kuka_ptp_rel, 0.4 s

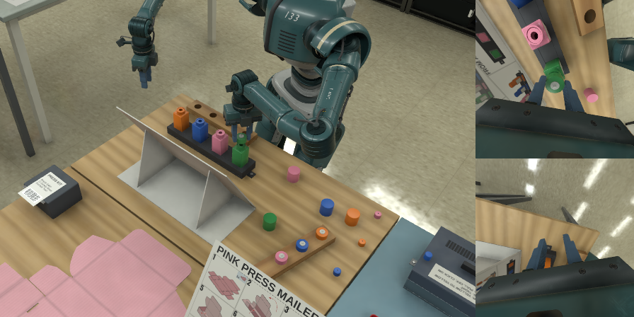R joints 91 50 -104 97 -90 77 86, 478 -253 997, 0 2 -100, -64 -77 -1, 33. L joints 74 45 -89 130 -106 90 161, 317 139 989, 0 1 -100, -97 26 0, 34. Torso joints 497. Base. Camera 934 1147 2050, -37 -61 -70, -88 48 4

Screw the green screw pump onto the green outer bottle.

L: PTP_REL {A1 -1.92, A2 0.01, A3 -1.35, A4 -1.05, A5 -2.76, A6 -1.47, A7 -0.65}
L: GRIP(0.0)
